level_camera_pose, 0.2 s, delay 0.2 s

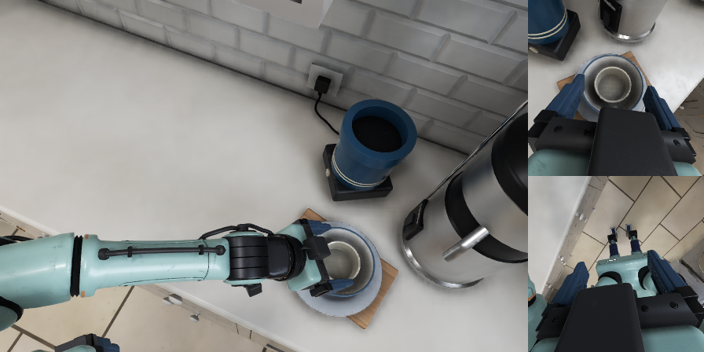R -139 454 -36, 0 100 0, 37 0 -93, 94. L 152 636 176, 70 68 21, 29 0 -96, 94. Camera 781, 4 88 47, 100 -5 0
R465613241500600500537500407094 L538659294570568521529500404094

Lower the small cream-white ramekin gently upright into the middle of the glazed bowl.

L531651292570568521529500404094
